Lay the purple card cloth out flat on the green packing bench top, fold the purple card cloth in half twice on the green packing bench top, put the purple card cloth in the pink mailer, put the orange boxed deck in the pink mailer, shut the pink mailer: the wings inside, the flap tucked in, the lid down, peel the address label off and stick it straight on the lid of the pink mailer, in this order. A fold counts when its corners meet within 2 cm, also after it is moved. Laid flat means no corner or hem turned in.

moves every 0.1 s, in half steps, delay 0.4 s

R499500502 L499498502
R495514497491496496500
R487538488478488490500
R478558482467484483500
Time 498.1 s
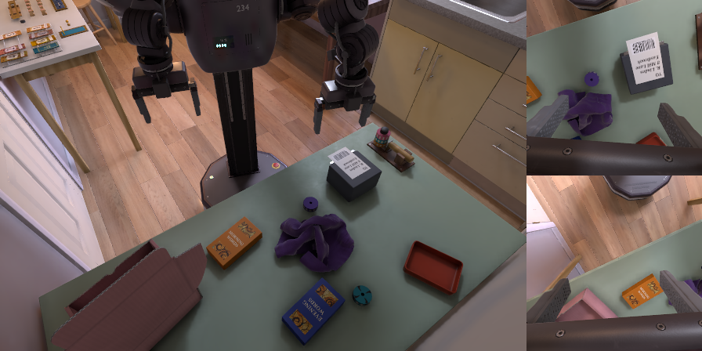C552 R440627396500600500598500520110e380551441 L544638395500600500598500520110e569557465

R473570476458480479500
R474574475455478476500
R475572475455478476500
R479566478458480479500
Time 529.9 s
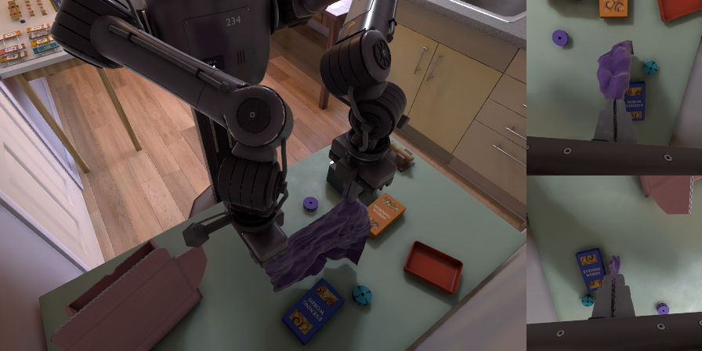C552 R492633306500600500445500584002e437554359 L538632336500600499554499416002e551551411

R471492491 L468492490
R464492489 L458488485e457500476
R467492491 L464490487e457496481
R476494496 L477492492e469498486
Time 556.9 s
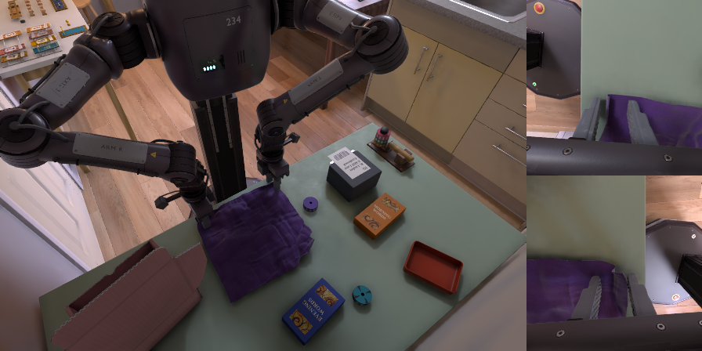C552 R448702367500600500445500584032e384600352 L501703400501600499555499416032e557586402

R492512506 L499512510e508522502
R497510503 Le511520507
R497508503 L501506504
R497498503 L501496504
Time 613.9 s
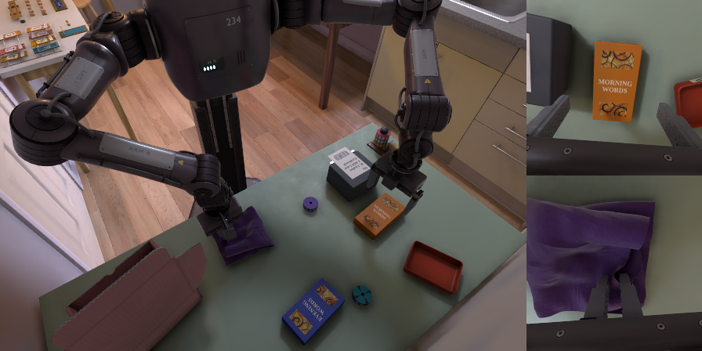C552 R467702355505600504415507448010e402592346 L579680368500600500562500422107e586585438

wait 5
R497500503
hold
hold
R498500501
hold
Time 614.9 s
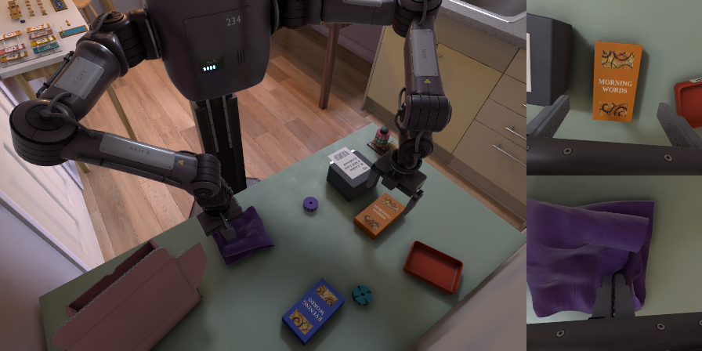C552 R467702355505600504414507449002e402592346 L579680368500600500562500422107e586586438

hold
R494498500502500494500
R492494500505500487500
R488490499508500484500
R486488498509500482500
R486492498507500481500
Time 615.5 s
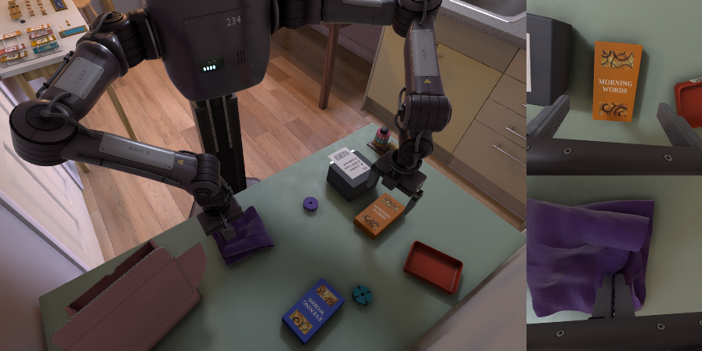C552 R467702355506600504414507449002e402592346 L579680368500600500562500422107e586586438

R484496498506500485500
R484500498505500487500
R484502498505502487500
R486502498504502491500
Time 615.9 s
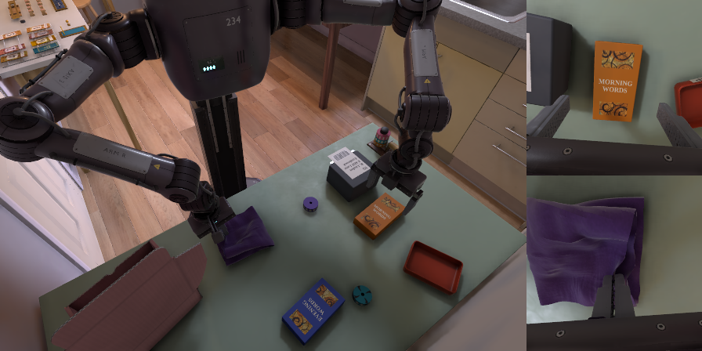C552 R465701355517598510416519450002e391592349 L579680368500600500562500422107e586586438

R490500499504500493500
R494500500
hold
hold
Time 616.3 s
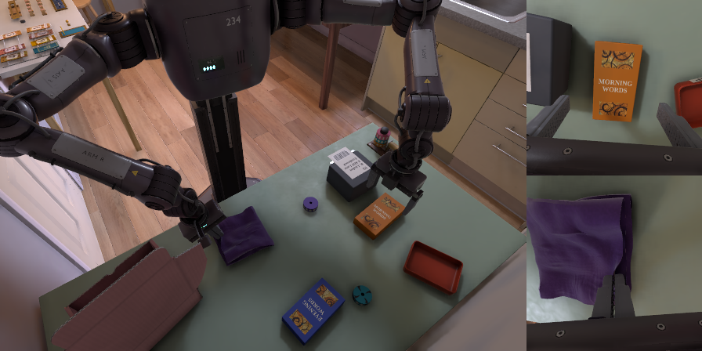C552 R461701354528595514418532452002e381593353 L579680368500600500562500422107e586586438

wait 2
R499498502500500500516
R499496502
hold
R498496501
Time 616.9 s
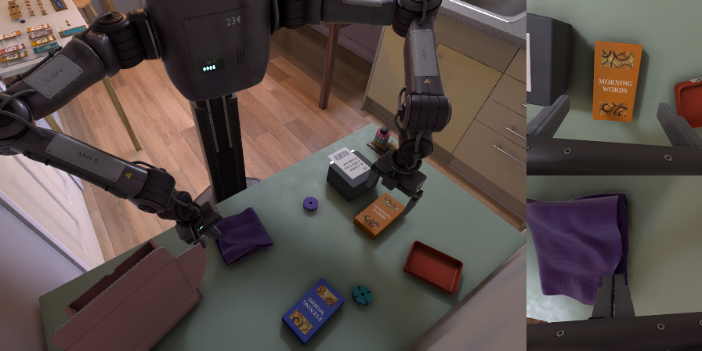C552 R461701354530594516419534452002e378593354 L579680368500600500562500422107e586586438

R494492498
R493488496500500500522
R493482494497500505500
R496476493495502511500
R506468493490504522500e550472476 Le496502493
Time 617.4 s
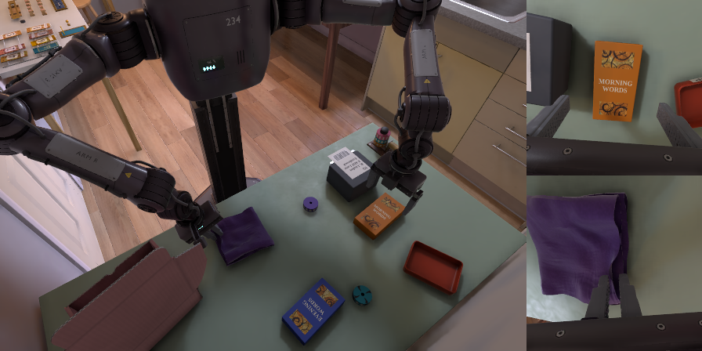C552 R461700354530594516419534452011e378593354 L578680368500600500562500422107e586586438

R519462492486506531500
R520464495486506529500
R515472498490504522500
R506486502495502513500
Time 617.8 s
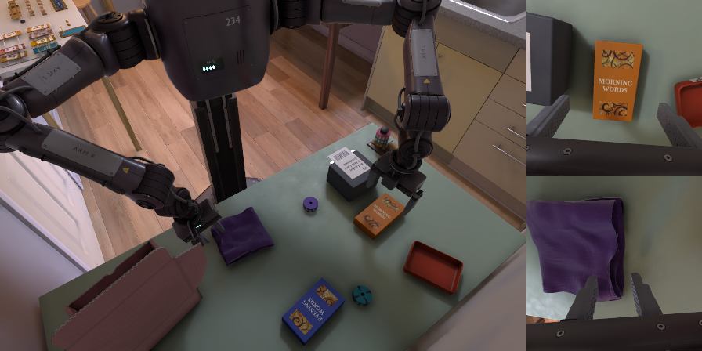C552 R459697353528595514418531452040e378591354 L578680368500600500562500422107e586586438

hold
hold
hold
R496512499500498500503
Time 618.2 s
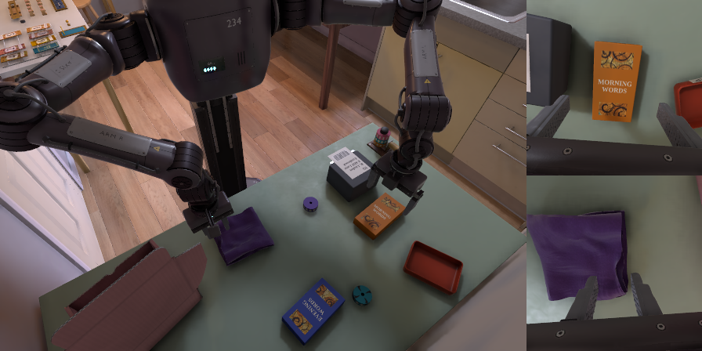C552 R463689351507600504412508453040e393584348 L579680368500600500562500422107e586586438

R496528499
R494550498500498500500
R494564498500498500500
R496554499
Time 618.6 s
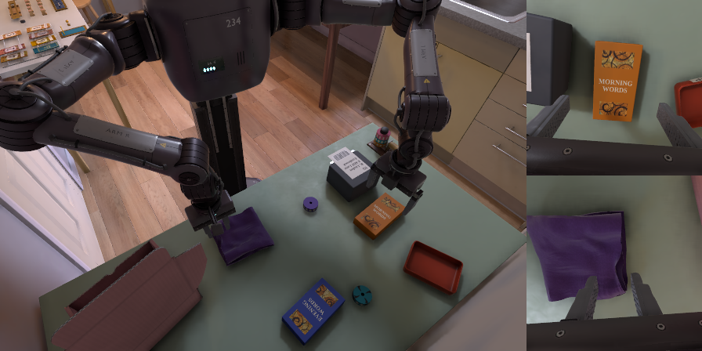C552 R463689351505600503412505454040e395584348 L578679368500600500562500422107e586586438

R496534501
R498518501
R499510502498498499494
R500508500
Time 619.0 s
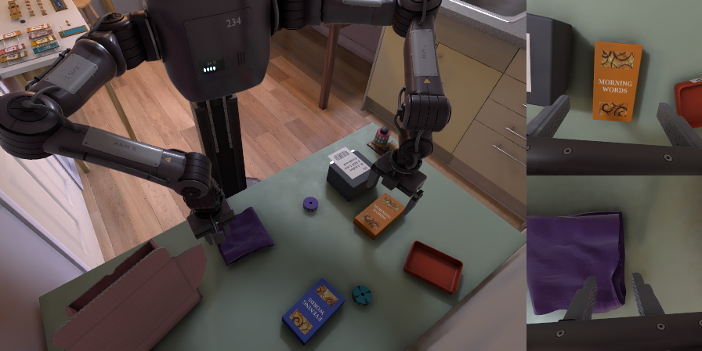C552 R463699350504600503412505452043e397590347 L579680368500600500562500422107e586586438

R501508498501500498488
R500508500
R498508501500500500493
R498508501500500500500
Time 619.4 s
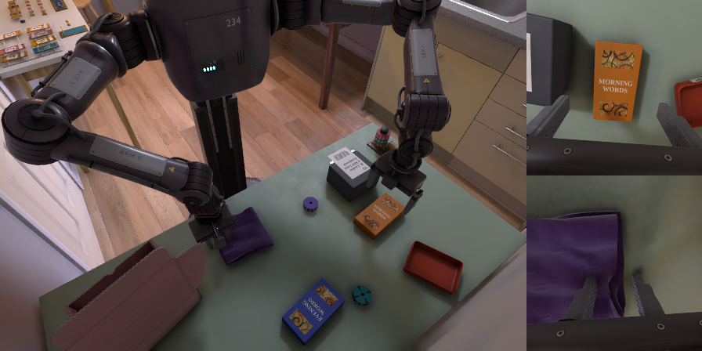C552 R462704350504600502413504452043e398592347 L578679368500600500562500422107e586585438

R496508501500500500492
hold
R493508502499500502493
hold
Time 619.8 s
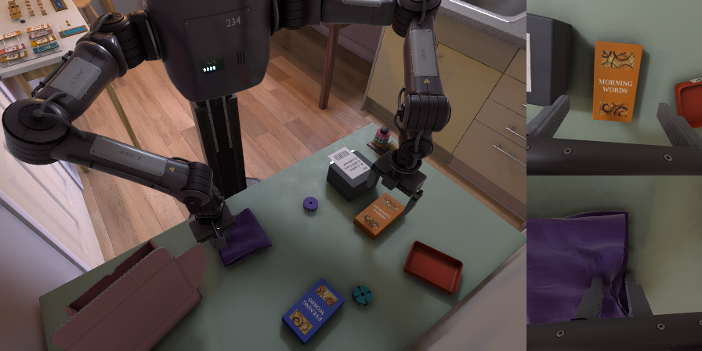C552 R463704350505600502413505452026e398592347 L579680368500600500562500422107e586586437

R492508500499500502494
R492508500499500502494
R491510502
hold
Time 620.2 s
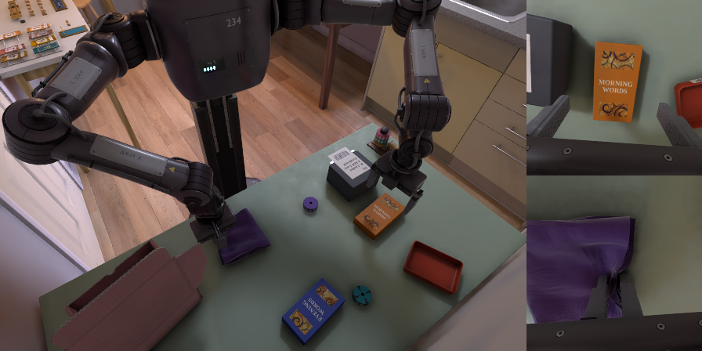C552 R463704350505600503413506452013e398592347 L579680368500600500562500422107e586586438

R492510500
hold
R491510502
hold
hold
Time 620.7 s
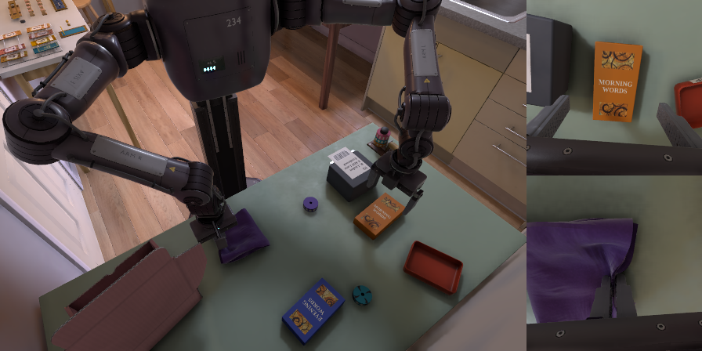C552 R463704350505600502413506452005e398592347 L579680368500600500562500422107e586586438

R489494503
R488476505
R492444506500500500495e484468504
R490420508e476452506
R484416506500496500500e475454510
R474420504499490502500e465458514
R462426496499482504500e462462517
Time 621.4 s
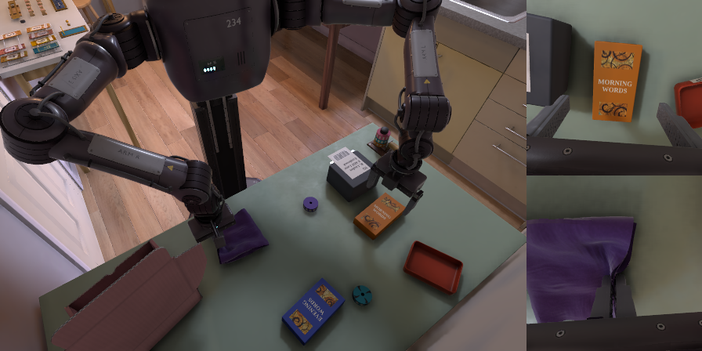C552 R462702350504600503413505452004e397591347 L579680368500600500562500422107e586586438

R449434489497476503500e453466523
R440440484497472503500e449470528
R438444484497470503500
R452458487499474504500
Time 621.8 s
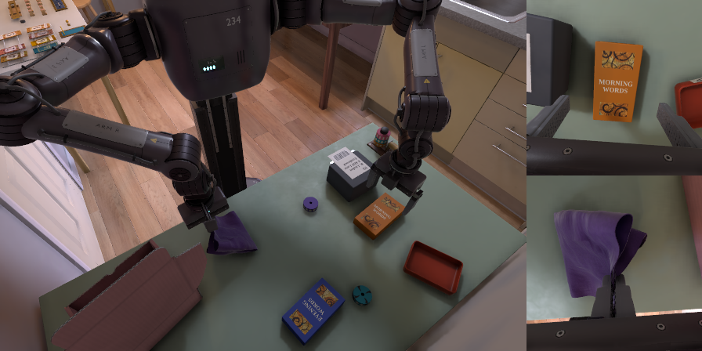C552 R459686351504600502414505450003e390581350 L579680368500600500562500422107e586585438

R469474492499482504500
R485486496
hold
hold
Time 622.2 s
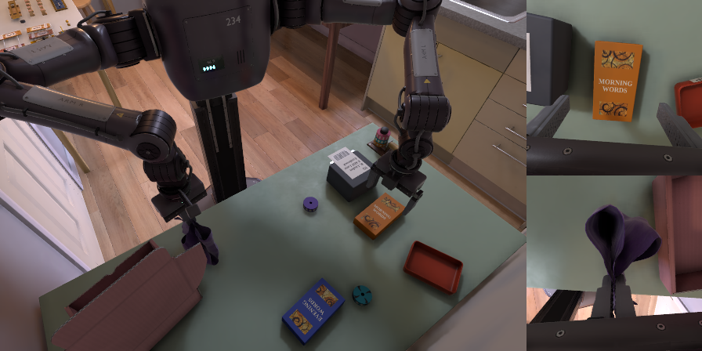C552 R446670348502600500427501432003e377574356 L578680368500600500562500422107e586585437

hold
hold
hold
hold
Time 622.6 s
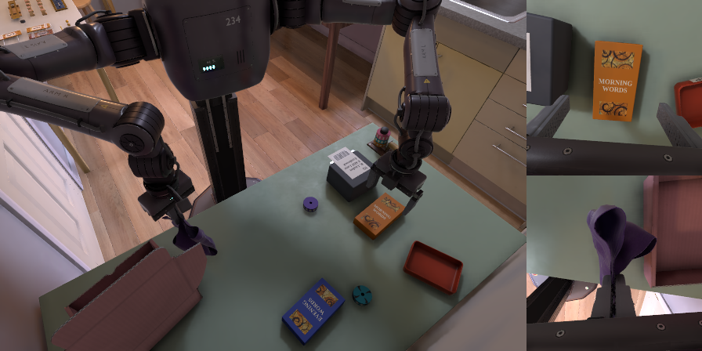C552 R442667346500600500432500426003e374573359 L579680368500600500562500422107e586585437

hold
hold
hold
hold
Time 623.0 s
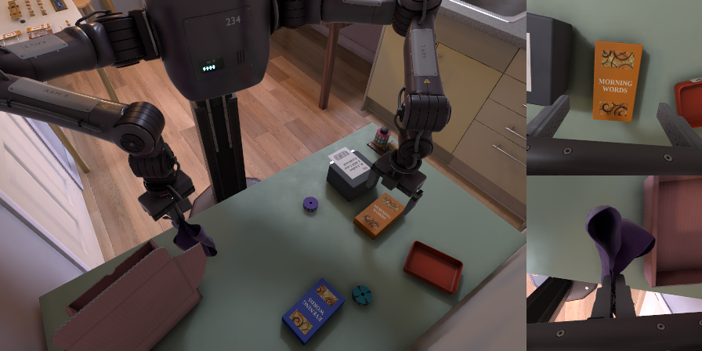C552 R442667346500600500432500426003e374573359 L578680368500600500562500422107e586585437

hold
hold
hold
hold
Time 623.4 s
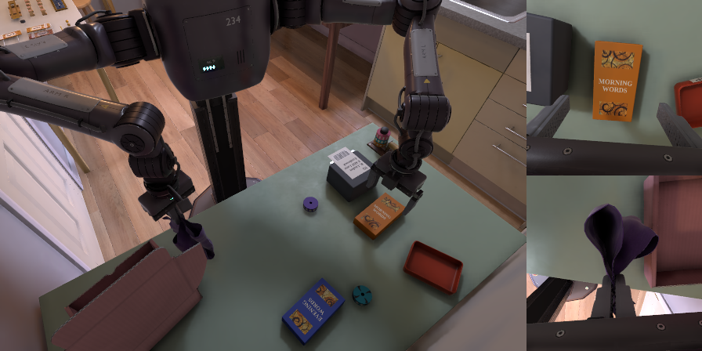C552 R442667346500600500432500426003e374573359 L578680368500600500562500422107e586585437

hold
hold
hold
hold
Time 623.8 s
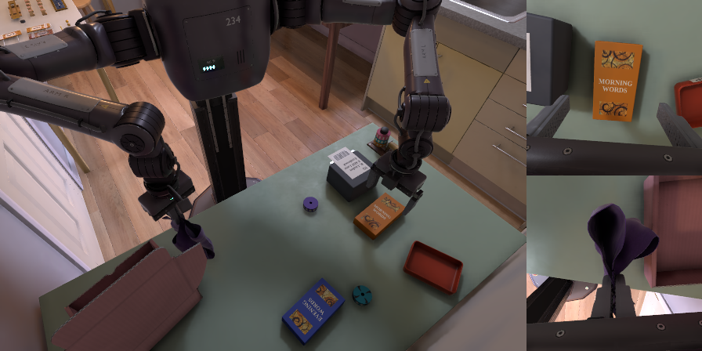C552 R442667346500600500432500426003e374573359 L578680368500600500562500422107e586585437

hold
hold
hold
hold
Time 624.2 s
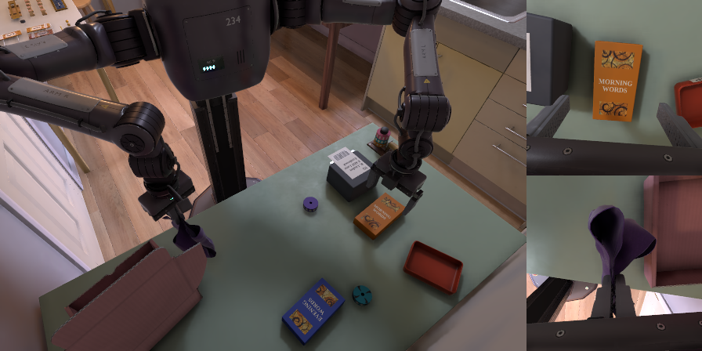C552 R442667346500600500432500426003e374573359 L578680368500600500562500422107e586585437

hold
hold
R490502491503498497500
R478504480506498493500
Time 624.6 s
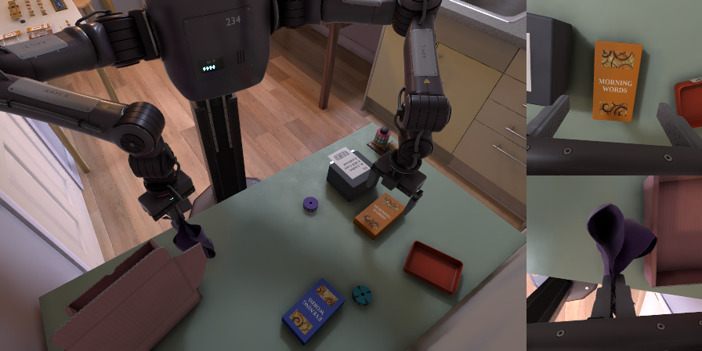C552 R442667346500600500432500426003e374573359 L578680368500600500562500422107e586585437

R464508464509500490500
R450514452513500489500
R448518447513500489500
R450520448511500490500
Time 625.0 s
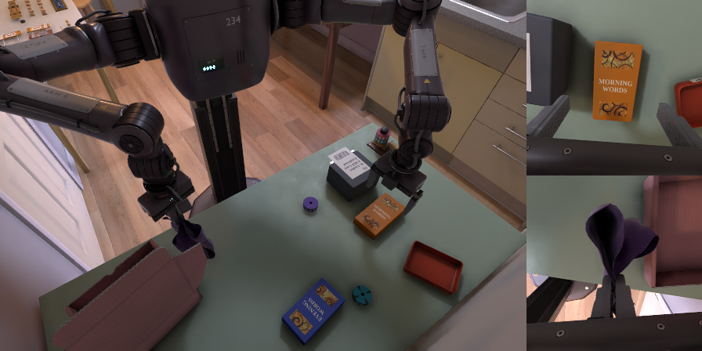C552 R442667346500600500433500426003e373574359 L579680368500600500562500422107e586585437

R455524451506500493500
R458530454503500495500e510504492
R462534457e511508488
R464534457e512518487
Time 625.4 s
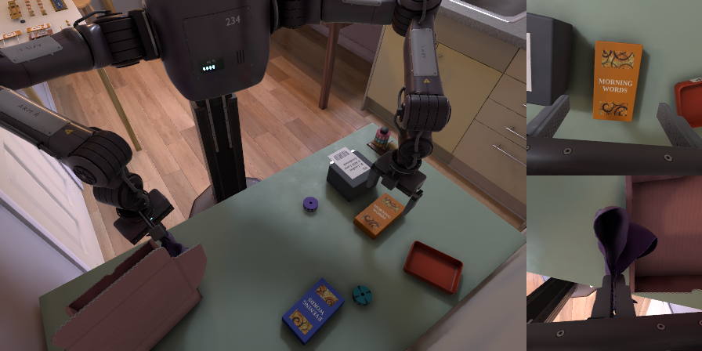C552 R432670335509599510433513427003e365578364 L578679368500600500562500422107e586585437

R465536460e514518485
R467534460e521518483
R470534465e519522484
R471534468e523522483
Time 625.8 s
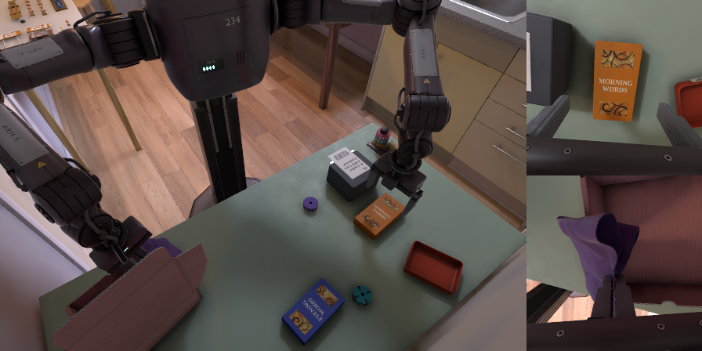C552 R423677324513598514434519427003e365580363 L578679368500600500562500422107e586585437

R471534470
R473534470
R474534473
R476530473
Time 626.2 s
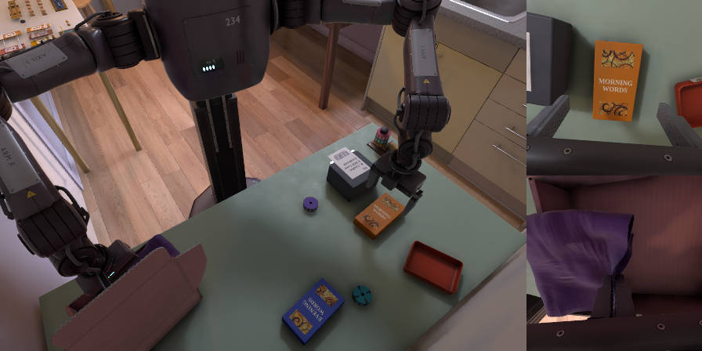C552 R415685315513598514434519427003e368585361 L578680368500600500562500422107e586585438

R477528477
R478524480
R485516486
R491510494
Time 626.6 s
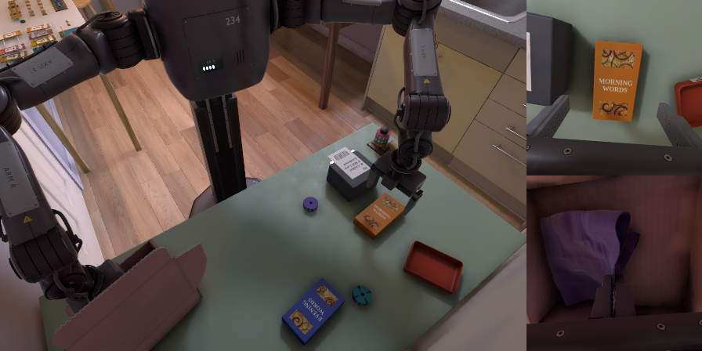C552 R409693308513598514434519427003e372588358 L578680368500600500562500422107e586585438

R496504499
hold
hold
hold
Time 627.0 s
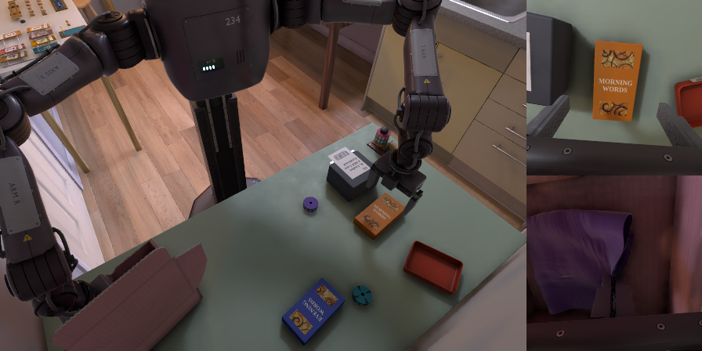C552 R405699303513598514434519427003e376591355 L578680368500600500562500422107e586585438

hold
R501496502
hold
R501496504
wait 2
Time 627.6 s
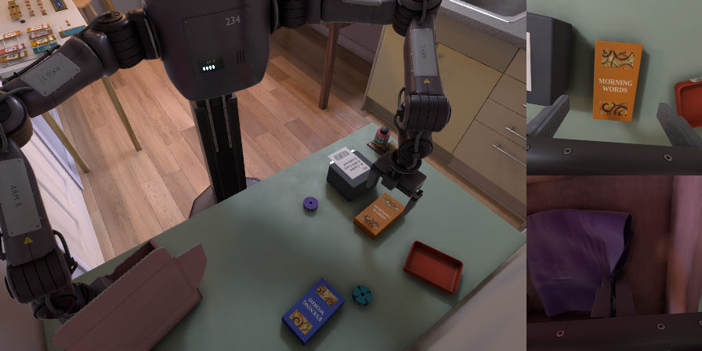C552 R404700302513598514434519427003e376592355 L578680368500600500562500422107e586585438

R501498502
R501498502500500500531
hold
hold
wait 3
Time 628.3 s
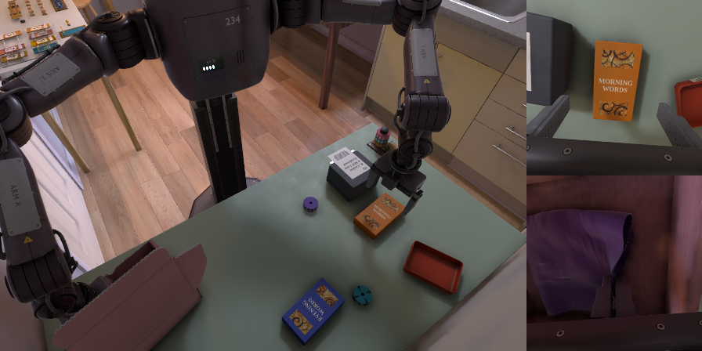C552 R404699302513598514434519427003e376592355 L578680368500600500562500422107e586585438

hold
hold
hold
hold
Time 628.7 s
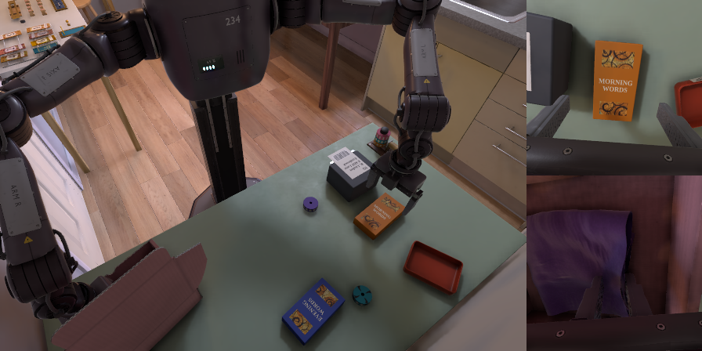C552 R404699302513598514434519427033e376592355 L578680368500600500562500422107e586585438

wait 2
R496498499497500503500
R489496493492500506500
R483490485486500513500
R477482476481500518500
R482460483481500516500
R498430501
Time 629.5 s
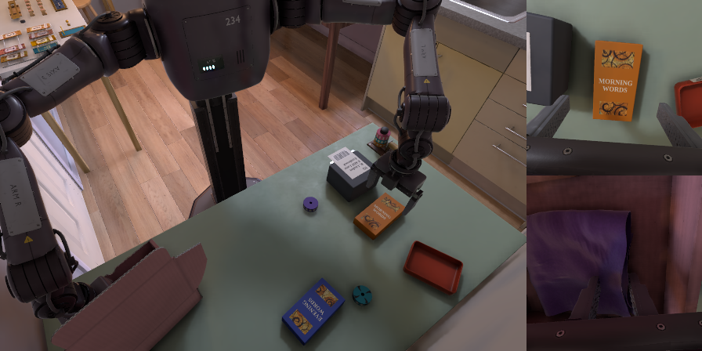C552 R404699302512598513434518427034e376591355 L578680368500600500562500422107e586585438

R519420523497500503500
R538434545
R554456564
R566474579
